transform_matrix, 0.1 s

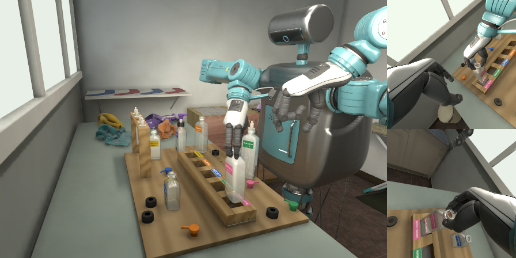R 440 206 208, 0 0 -100, 69 73 0, 17, tips 15 30 124, 24 63 125, 7 61 125. L 386 347 312, -6 -20 -98, -95 30 0, 25, tips 15 -19 124, 15 -74 125, 7 -44 74. Base. Camera 749 745 447, -32 -90 -28, -94 33 2
right matrix: -0.728 0.685 0.002 0.440 0.685 0.728 0.001 0.206 -0.001 0.002 -1.000 0.208; gripper: 0.017; thumb: 0.015 0.030 0.124; index: 0.024 0.063 0.125; middle: 0.007 0.061 0.125
left matrix: -0.296 -0.953 -0.060 0.386 -0.933 0.302 -0.197 0.347 0.206 -0.002 -0.979 0.312; gripper: 0.025; thumb: 0.015 -0.019 0.124; index: 0.015 -0.074 0.125; middle: 0.007 -0.044 0.074
base: 0.000 0.000 0.000

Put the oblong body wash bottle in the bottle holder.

right matrix: -0.716 0.698 0.028 0.439 0.698 0.716 0.001 0.204 -0.020 0.020 -1.000 0.206; gripper: 0.003; thumb: 0.017 0.048 0.118; index: 0.022 0.053 0.122; middle: 0.006 0.052 0.121
left thumb: 0.015 -0.018 0.124
